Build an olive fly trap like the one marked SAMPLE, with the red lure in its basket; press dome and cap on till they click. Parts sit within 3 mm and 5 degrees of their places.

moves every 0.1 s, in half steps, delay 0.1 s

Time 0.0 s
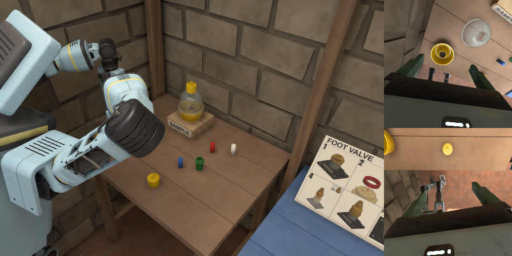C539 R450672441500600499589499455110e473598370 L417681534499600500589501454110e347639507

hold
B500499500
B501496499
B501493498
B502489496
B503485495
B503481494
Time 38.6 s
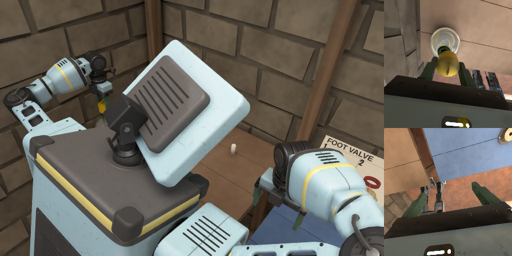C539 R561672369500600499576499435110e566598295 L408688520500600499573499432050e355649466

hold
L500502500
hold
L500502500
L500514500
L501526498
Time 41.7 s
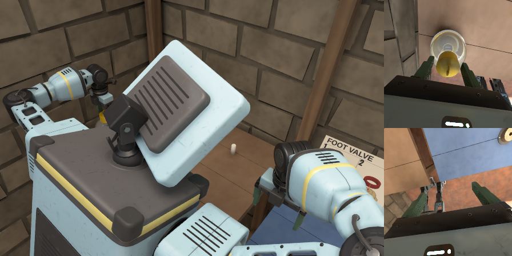C539 R561672370500600499576499435110e566598295 L406703521500600500574500432075e354650464

L500496500
L500478500
L500454500
L497430501
L490414500
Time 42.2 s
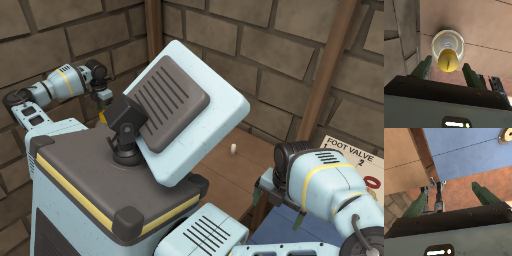C539 R561672370500600499576499435110e566598295 L406696521500600500574500432075e354650465

L462422505
L437438510
L435458509
L449476506
L472490505
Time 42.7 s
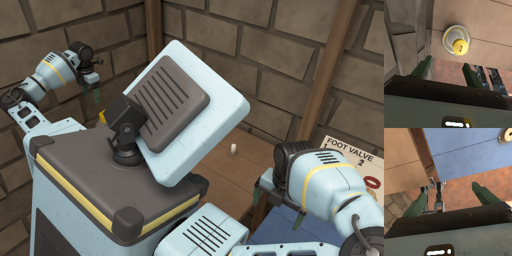C539 R561672369500600499576499435110e566598295 L393679523500600500573500432075e352648462

hold
hold
hold
hold
hold
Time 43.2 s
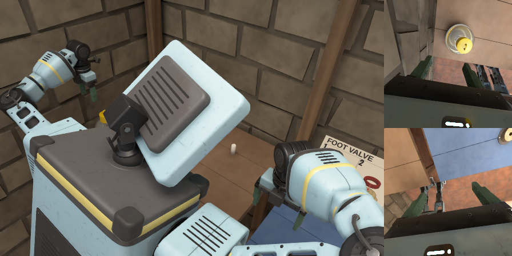C539 R561672369500600499576499435110e566598295 L392678524500600500573500432075e352648462

L500500500
hold
hold
hold
hold
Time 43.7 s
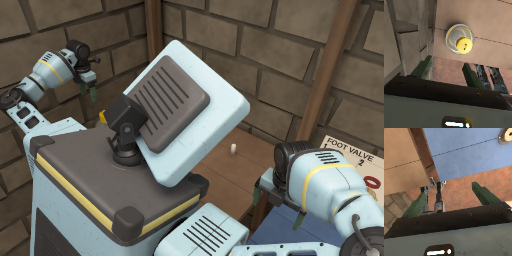C539 R561672369500600499576499435110e566598295 L392678524500600500573500432075e352648462

done
